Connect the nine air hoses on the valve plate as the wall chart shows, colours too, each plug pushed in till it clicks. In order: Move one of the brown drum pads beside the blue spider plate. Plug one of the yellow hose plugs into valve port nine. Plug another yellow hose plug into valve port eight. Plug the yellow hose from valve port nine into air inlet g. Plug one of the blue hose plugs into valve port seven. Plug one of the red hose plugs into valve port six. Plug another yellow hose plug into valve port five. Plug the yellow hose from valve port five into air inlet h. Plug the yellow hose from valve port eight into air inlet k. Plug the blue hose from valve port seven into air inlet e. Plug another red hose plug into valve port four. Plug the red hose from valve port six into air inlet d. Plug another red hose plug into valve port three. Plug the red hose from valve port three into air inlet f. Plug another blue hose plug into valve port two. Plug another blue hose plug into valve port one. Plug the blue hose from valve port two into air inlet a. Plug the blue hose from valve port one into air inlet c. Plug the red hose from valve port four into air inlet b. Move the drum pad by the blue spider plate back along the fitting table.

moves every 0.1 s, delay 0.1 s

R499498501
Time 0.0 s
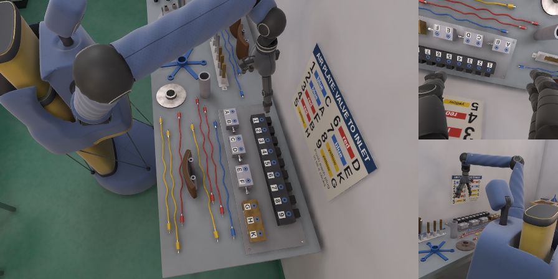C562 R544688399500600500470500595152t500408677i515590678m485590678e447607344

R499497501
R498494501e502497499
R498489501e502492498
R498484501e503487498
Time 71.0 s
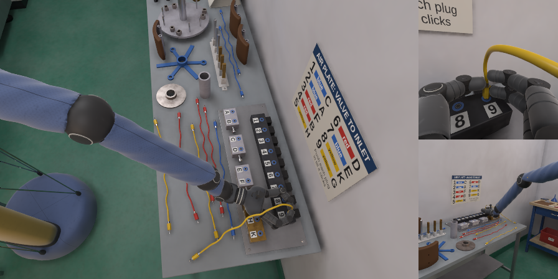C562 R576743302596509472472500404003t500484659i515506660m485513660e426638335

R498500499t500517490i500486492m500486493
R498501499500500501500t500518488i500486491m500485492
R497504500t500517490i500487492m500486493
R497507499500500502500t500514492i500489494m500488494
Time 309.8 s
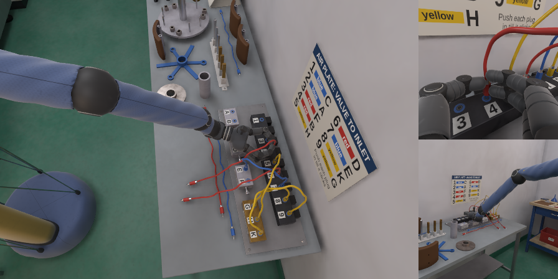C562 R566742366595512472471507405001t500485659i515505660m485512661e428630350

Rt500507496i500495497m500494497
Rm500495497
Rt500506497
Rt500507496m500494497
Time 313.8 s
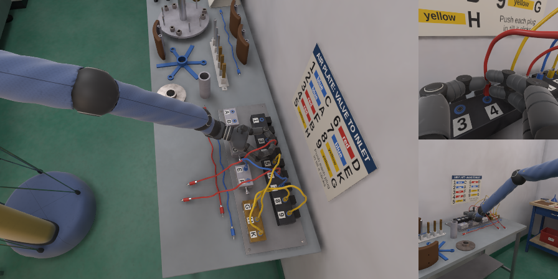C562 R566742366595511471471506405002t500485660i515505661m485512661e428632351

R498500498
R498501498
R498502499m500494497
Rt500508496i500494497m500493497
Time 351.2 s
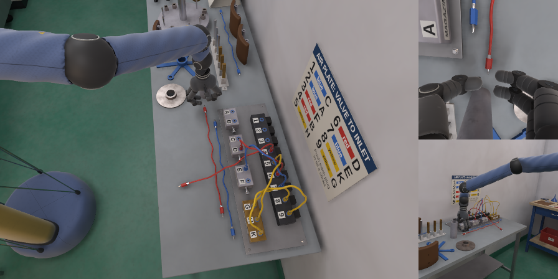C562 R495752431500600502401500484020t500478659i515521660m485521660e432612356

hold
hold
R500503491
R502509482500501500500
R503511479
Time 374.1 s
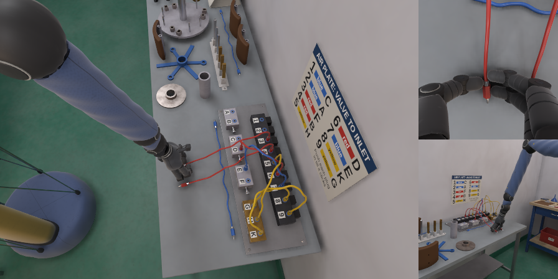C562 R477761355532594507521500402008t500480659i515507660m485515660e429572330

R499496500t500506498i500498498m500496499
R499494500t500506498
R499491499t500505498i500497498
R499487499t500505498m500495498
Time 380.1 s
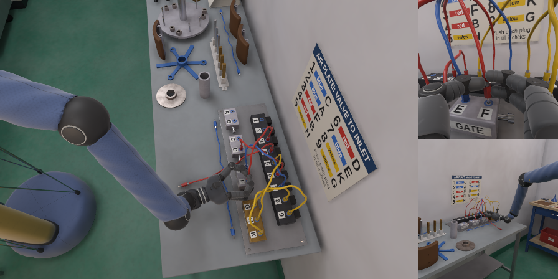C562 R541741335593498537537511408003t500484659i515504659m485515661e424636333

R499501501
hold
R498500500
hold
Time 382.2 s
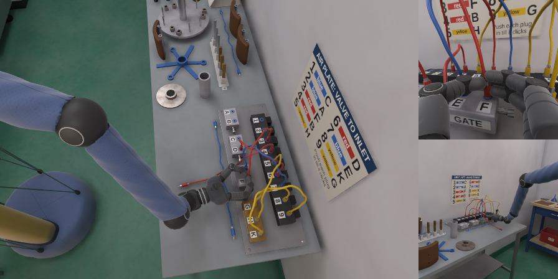C562 R541744335593501537536510407001t500485659i515503659m485514661e424638333

R497500500t500516490i500489493m500485491
R497499500t500511493i500495496m500490494
Rt500502497i500507499m500499497
Rt500496500i500514501m500505499
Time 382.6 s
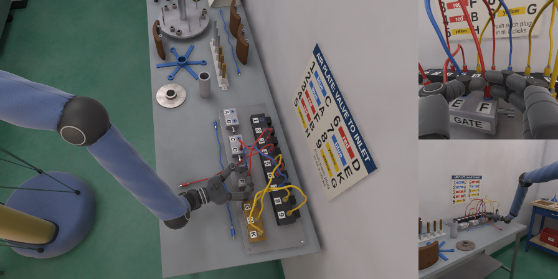C562 R541744335593502537536511407002t500484659i515504659m485514661e424636333

Rt500495500i500515501m500505498
Rt500495500m500505499
R498499500500500500500t500497500i500505501m500504500
Rt500499500i500501500
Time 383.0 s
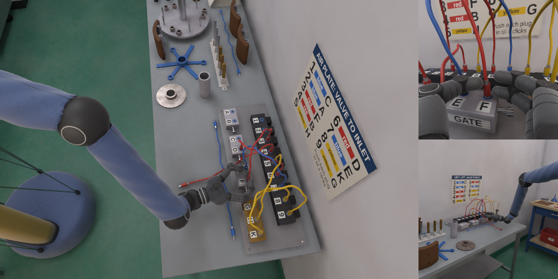C562 R541744335593502537536510407018t500479658i515519660m485519659e425636333

Rt500501500m500503500
hold
Rm500502500
Rm500501501
Rm500500501
R498498500498500500500
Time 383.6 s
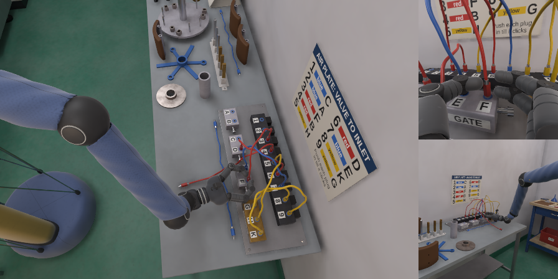C562 R541744335593502537536510407018t500480658i515519660m485521660e425636333

R498496500495500499500
R499495501493499499500m500499500
R499495501493499499500t500504500i500496500m500496500
R499495500i500495500m500495500
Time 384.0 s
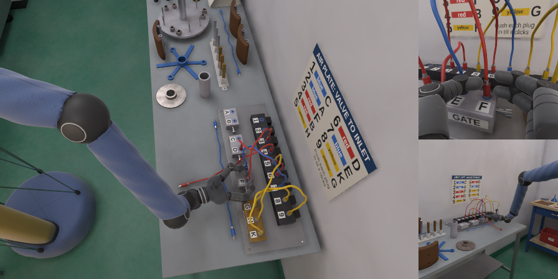C562 R541743335593504537537502407018t500480658i515519660m485520660e425633333

Rt500504500m500495500
Rt500503500i500495500m500495500
Rt500498500i500495500m500495500
Ri500495500m500495500
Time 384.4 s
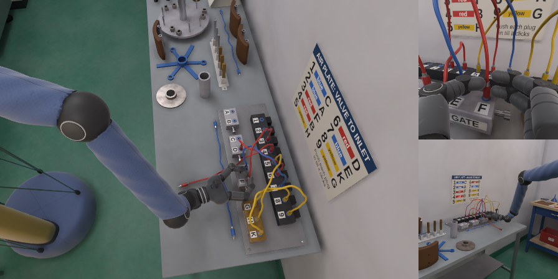C562 R541743335593505537537500407008t500484659i515513660m485514660e426632334

Ri500495500m500500499
Ri500495500
R498499501i500495500
Ri500495500
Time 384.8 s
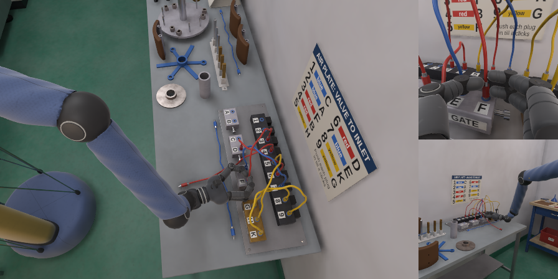C562 R541743335593505537537500407007t500481658i515508660m485513660e426632334

Rt500503500i500499500m500499500
Rt500506498i500497498m500496499
Rt500509496i500495496m500493497
Rt500509496i500494496
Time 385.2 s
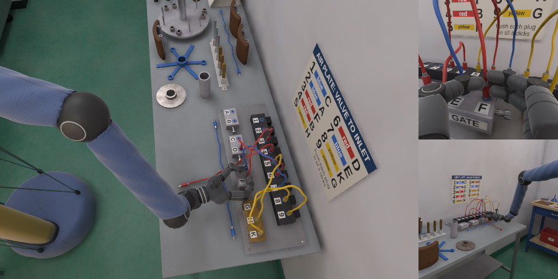C562 R541743335593505537537501407004t500483658i515506660m485513660e426632334

Rt500505498i500496498m500496499
hold
hold
R499500500499500500500t500507497i500495497m500494498
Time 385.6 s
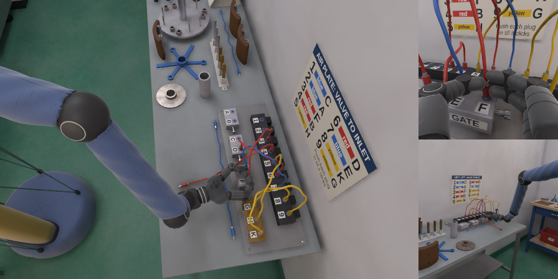C562 R540743335593505537537501407003t500484659i515506660m485512660e426632334

R499502500t500509496i500493496m500493497
R498505500499500501500t500511494i500491495m500491496
R497508499499500502500t500513493i500490494m500490495
R496510499499500502500t500514492i500489493m500488494
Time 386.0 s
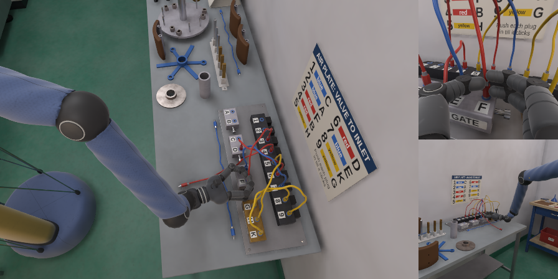C562 R541743335593506537537500407001t500484658i515505660m485512660e426632334

R496512499498500502500t500516490i500488492m500487493
Rt500517489i500487492m500485492
Rt500518488i500486491m500484491
hold
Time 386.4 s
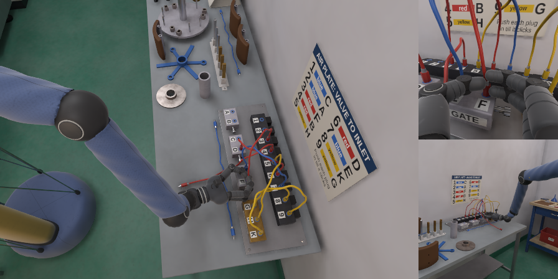C562 R541745335593508537537499407000t500485658i515504660m485512660e426632334

hold
R497502500501500498500
R498498500502500497500
R498497500
hold
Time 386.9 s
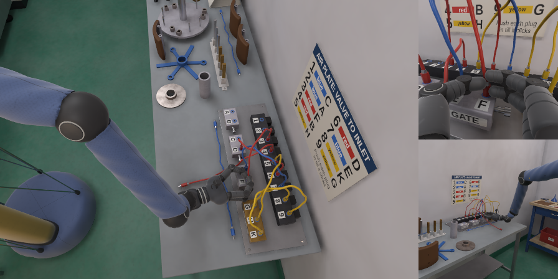C562 R541745335593507537537500407000t500485659i515504659m485512660e426633333

R498499501t500513492i500493495m500490495
R497500500t500502497i500507498m500501498
Rt500494501i500516500m500508500
R498501500500500499500t500492501i500516500m500509500
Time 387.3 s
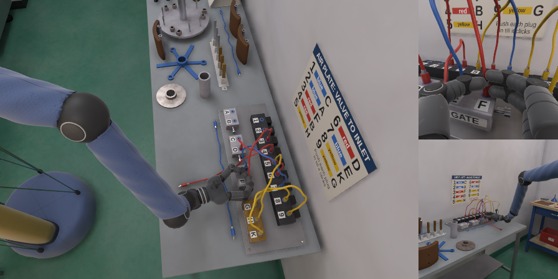C562 R540744335593506537537500407004t500485658i515508659m485513660e425633333

Rt500492501i500513501m500509501
R498498500i500505501m500504501
R493496498t500499499m500501500
R487496496500500500500t500501499i500499500m500499500
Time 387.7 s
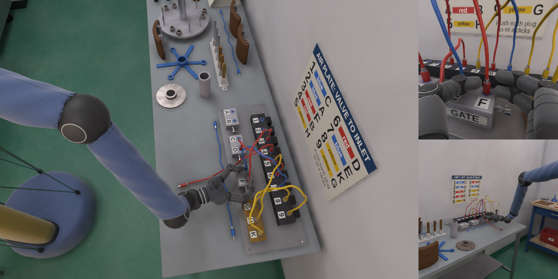C562 R540745335593505537537500407022t500477659i515522660m485522660e425634333

R479494492499500502500i500499500
R472492490498500505500t500501500
R467487488497500510500
R466483487496499512500
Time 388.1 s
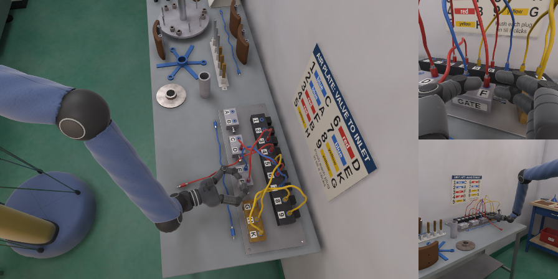C562 R532744332593510536536500407021t500478658i515521660m485521660e427628333

R477486491497499508500
hold
hold
hold
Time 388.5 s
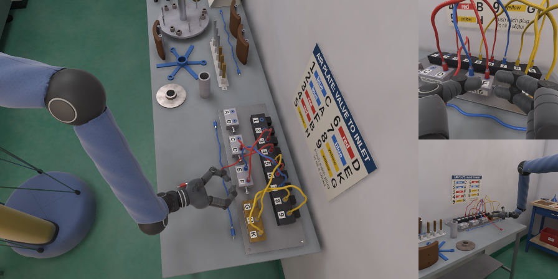C562 R523739328591522535536500407020t500478658i515521660m485521660e430614334

hold
hold
R498497500
R498497499
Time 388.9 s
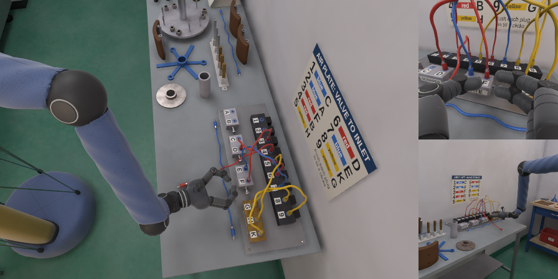C562 R523740328591522536536501407020t500478658i515521660m485521660e430615334

hold
hold
hold
R486488501502505505500t500491500i500509500m500509500
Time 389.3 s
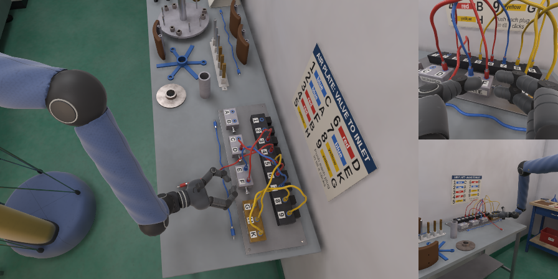C562 R523740328591522536536501407020t500478658i515521660m485521660e430615334

R474477502504511510500t500485503i500517505m500517505
R471473504506514513500t500483511i500524518m500524518
R473478505507516514500t500482518
R480485506508516515500e498441498
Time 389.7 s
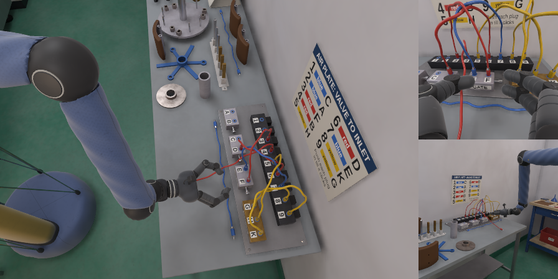C562 R512731329592535520516514402063t500459669i515544675m485544675e432588337

R486491506508516515500t500493507i500502503e494446491
R489493506508517516500e492449489
R489493508507517516500e491455489
R490491520507517516500e491459493
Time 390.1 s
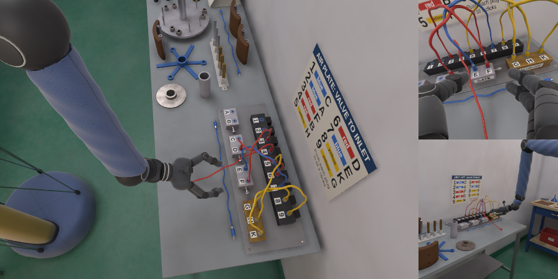C562 R508729332586550506492526404072t500452677i515547678m485546678e430571334

R491490534507517517500e492468494
R495491543507517517500
R499493548508517516500
R501495549508517515500
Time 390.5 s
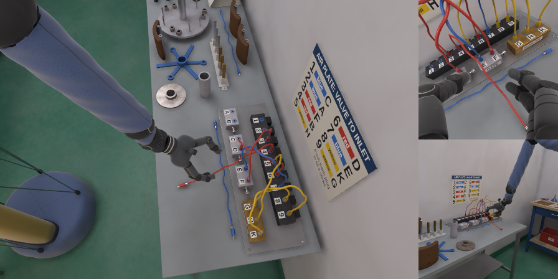C562 R505727347573568494463532413072t500452676i515546678m485546678e426556330

R501496550509517515500
R500497551509517515500
R500498551509517515500
R499499551508516515500
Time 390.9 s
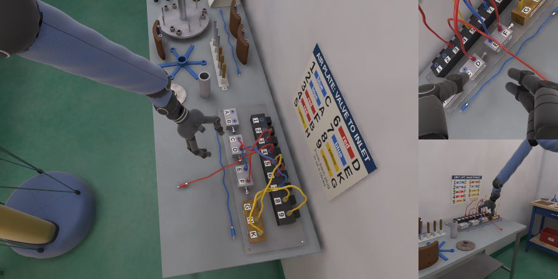C562 R505727368554584489436532430072t500452676i515546678m485546678e426558328

R498500551508516514500
R496501551508517514500
R495504550508517515500
R495506548508516514500
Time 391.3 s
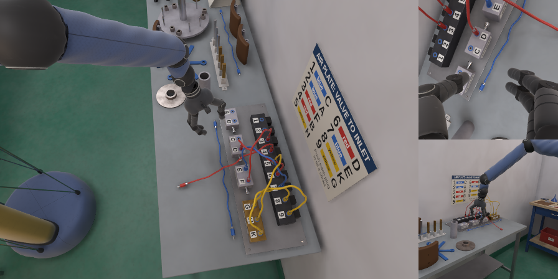C562 R504728391531594490415523453072t500452676i515546678m485546678e429570332

R494509545508516514500
R494514539508516514500
R496520530508514513500
R498526517506511510500
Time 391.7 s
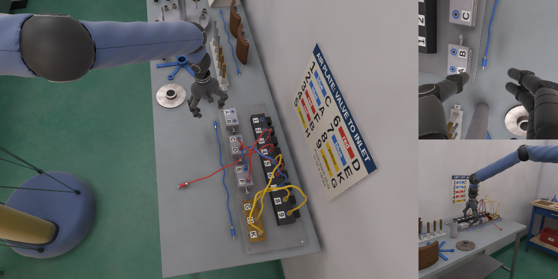C562 R501734410508600498403508477072t500452676i515546678m485546678e432587340

R499527504503507506500
R499516499502503503500
R499503498
hold
